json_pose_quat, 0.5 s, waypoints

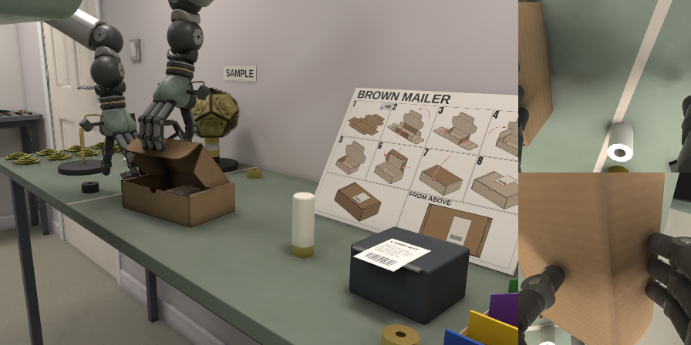R 367 -13 149, -25 1 -97, -97 5 25, 67, tips 0 -43 145, 23 41 147, 0 42 147, -23 42 147. L 390 172 69, -1 -15 -99, 6 99 -15, 126, tips 0 76 145, 23 -74 147, 0 -74 147, -23 -74 147. Base. Camera -326 -729 322, 80 56 -23, 57 -82 0
{"right": {"position": [0.367, -0.013, 0.149], "rotation": [0.089, 0.682, -0.720, -0.093], "gripper": 0.067, "thumb": [0.000, -0.043, 0.145], "index": [0.023, 0.041, 0.147], "middle": [0.000, 0.042, 0.147], "ring": [-0.023, 0.042, 0.147]}, "left": {"position": [0.390, 0.172, 0.069], "rotation": [0.000, -0.028, -0.997, 0.074], "gripper": 0.126, "thumb": [0.000, 0.076, 0.145], "index": [0.023, -0.074, 0.147], "middle": [0.000, -0.074, 0.147], "ring": [-0.023, -0.074, 0.147]}, "base": [0.000, 0.000, 0.000]}

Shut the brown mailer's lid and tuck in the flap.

{"right": {"position": [0.363, -0.011, 0.124], "rotation": [-0.056, 0.685, -0.723, 0.062], "gripper": 0.060, "thumb": [0.000, -0.040, 0.145], "index": [0.023, 0.037, 0.147], "middle": [0.000, 0.038, 0.147], "ring": [-0.023, 0.036, 0.147]}, "left": {"position": [0.390, 0.172, 0.062], "rotation": [0.000, -0.026, -0.998, 0.053], "index": [0.023, -0.069, 0.148], "middle": [0.000, -0.070, 0.148], "ring": [-0.023, -0.072, 0.148]}, "base": [0.000, 0.000, 0.001]}
